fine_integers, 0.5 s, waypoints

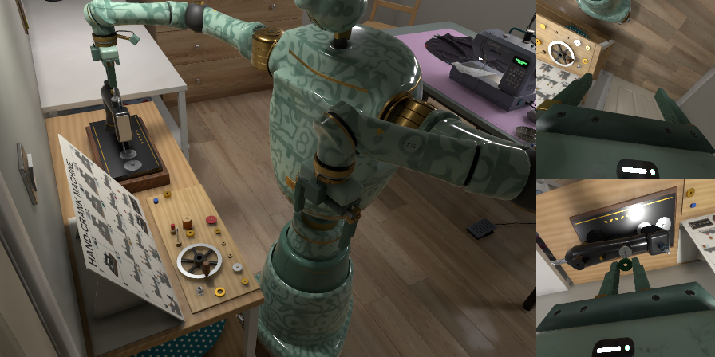R 374 -627 309, 2 1 -100, 22 98 1, 23. L 338 258 381, 0 0 -100, 0 100 0, 110. Base. Camera 802 599 940, -53 -57 -63, -77 64 7
37437,-62676,30861,3471,31031,129,2289,33827,25798,38123,5,31370,9,11000,0,0,0

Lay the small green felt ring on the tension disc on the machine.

37435,-62643,28814,3469,31032,128,1391,33835,25815,38116,3,31370,7,11000,-3,2,0
